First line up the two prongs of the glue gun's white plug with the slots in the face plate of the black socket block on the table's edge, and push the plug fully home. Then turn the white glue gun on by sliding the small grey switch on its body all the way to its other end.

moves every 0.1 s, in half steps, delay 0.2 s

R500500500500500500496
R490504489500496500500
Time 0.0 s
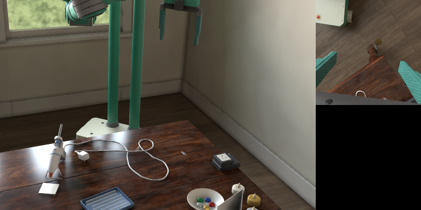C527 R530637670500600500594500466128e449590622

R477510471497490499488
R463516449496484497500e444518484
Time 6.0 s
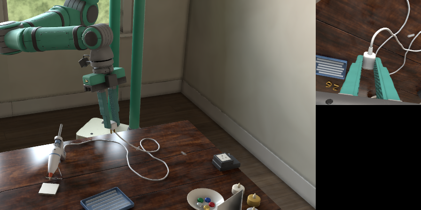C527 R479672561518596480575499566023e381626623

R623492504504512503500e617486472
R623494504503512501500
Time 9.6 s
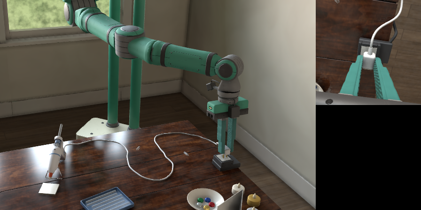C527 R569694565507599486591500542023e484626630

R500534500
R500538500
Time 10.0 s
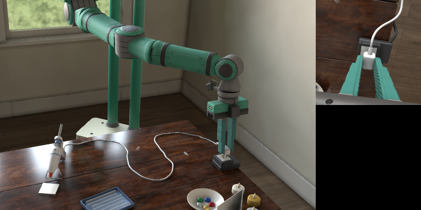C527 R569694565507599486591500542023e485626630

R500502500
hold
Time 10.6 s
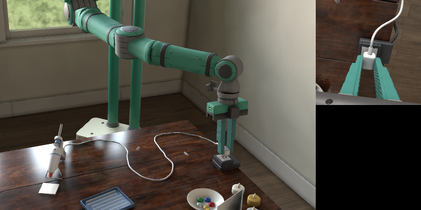C527 R569694565507599486591500542023e484626630

R501496502
R501494502
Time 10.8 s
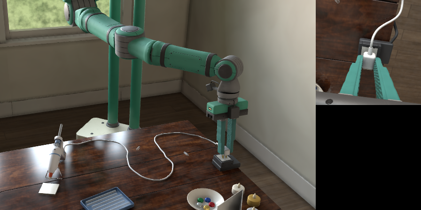C527 R569694565507599486591500542023e484626630

R500492500
R499494498
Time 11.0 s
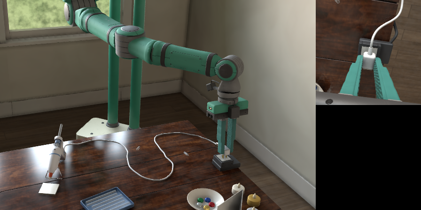C527 R569694565506599486591500542023e485626630

R498496496
hold
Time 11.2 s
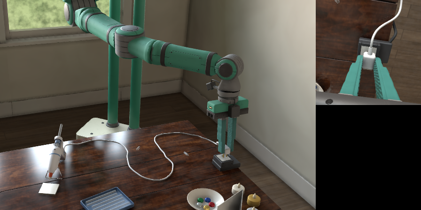C527 R569693565507599486591500543023e484626629

hold
hold
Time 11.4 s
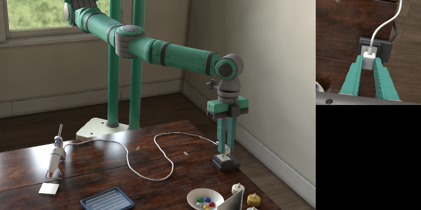C527 R569693565507599486591500542023e485626630

R498502501
R498504501
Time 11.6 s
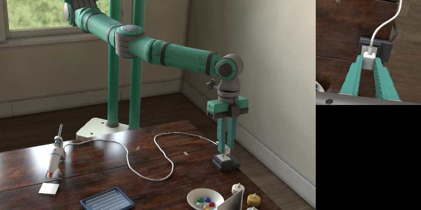C527 R569693565507599486591500542023e485626630

R499506498
R500508500
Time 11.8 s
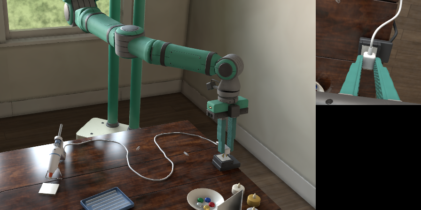C527 R569693565507599486591500542023e484626629

R503510505
R501514502
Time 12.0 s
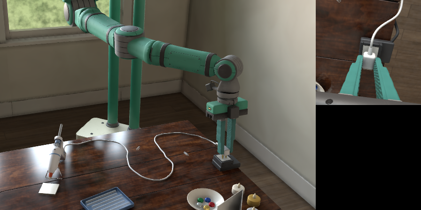C527 R569694564507599486591500542023e484626629

R501518502
R500518500502500499500
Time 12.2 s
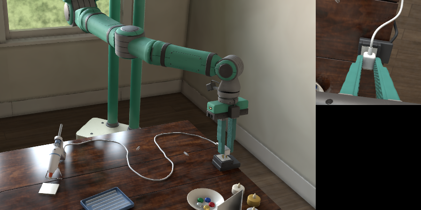C527 R569694565506599485591501542023e484626630

R500518500
R500520500
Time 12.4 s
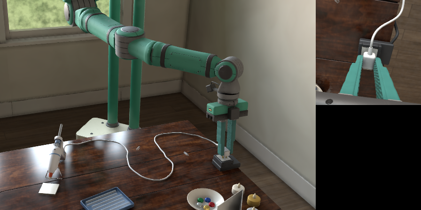C527 R569695565506599486591500542023e485627630

R500518500
R500524500
